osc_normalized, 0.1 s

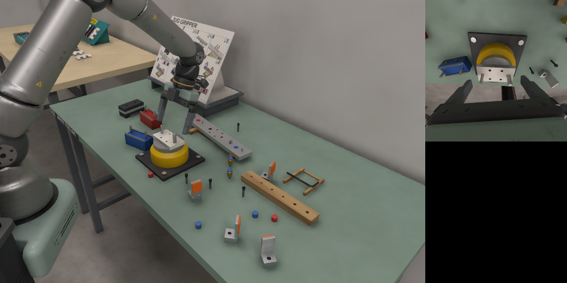R 374 -322 932, -26 28 -92, -65 -76 -5, 109. Base. Camera -528 -466 1433, 85 2 -53, 2 -100 0

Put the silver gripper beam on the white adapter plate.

[0.066, -0.074, -0.002, 0.003, -0.081, 0.174, -0.98, 0.000, 0.000, 0.000]
